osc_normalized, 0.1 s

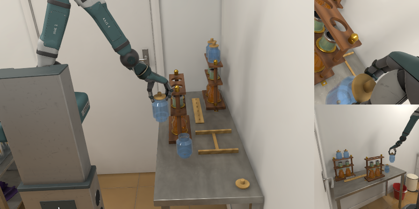R 207 -394 311, -1 0 -100, 32 -95 0, 45, tips 15 16 124, 24 76 125, 7 75 125. Base. Camera -968 -463 847, 90 6 -43, 3 -100 -9

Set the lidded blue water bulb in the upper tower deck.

[0.120, 0.012, 0.114, -0.001, 0.001, 0.064, 0.36, 0.000, 0.000, 0.000, 0.000, 0.000, 0.000, 0.000, 0.000, 0.000, 0.000, 0.000, 0.000]
